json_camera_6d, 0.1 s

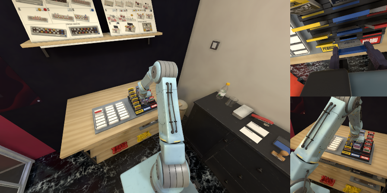R -25 39 897, -7 65 76, 89 -31 35, 57. Base. Camera 739, 0 -76 -65
{"arm": {"position": [-0.025, 0.039, 0.897], "rotation": [-0.456, -0.698, 0.552, 0.887, -0.307, 0.345], "gripper": 0.057}, "base": [0.000, 0.000, 0.000]}

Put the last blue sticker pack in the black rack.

{"arm": {"position": [-0.022, 0.056, 0.914], "rotation": [-0.455, -0.699, 0.552, 0.888, -0.308, 0.343], "gripper": 0.055}, "base": [0.000, 0.000, 0.000]}
